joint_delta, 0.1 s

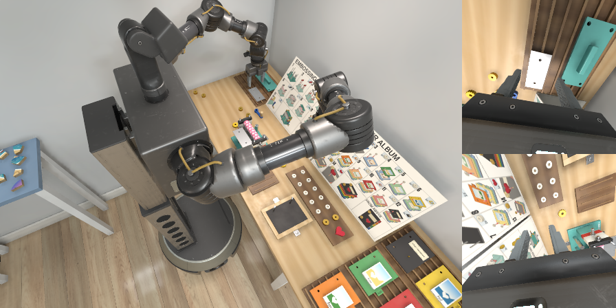R joints 109 16 -119 89 -66 19 79, 571 -157 211, 0 0 -100, -99 12 0, 40. L joints 94 35 -122 73 -63 12 39, 595 377 93, -1 -1 -100, 100 0 -1, 70. Torso joints 783. Base. Camera 35 -554 1027, 21 50 -84, 90 -43 -4

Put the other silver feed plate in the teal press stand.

L487498500493510490501500 B500500500
